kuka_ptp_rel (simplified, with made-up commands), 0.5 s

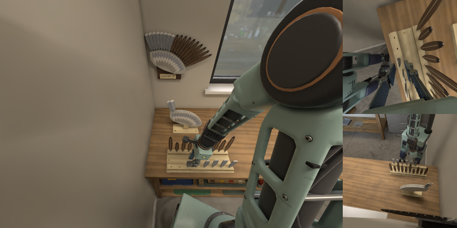R joints -33 18 -8 142 32 24 -118, 279 171 114, -7 16 -99, 92 40 0, 30. Torso joints 424. Base. Head 24 45. Camera -6 168 737, 65 29 -71, 41 -91 0

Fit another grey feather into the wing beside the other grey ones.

PTP_REL {A1 -0.09, A2 -0.04, A3 -0.15, A4 -0.16, A5 -0.25, A6 0.25, A7 0.21}
GRIP(0.0)
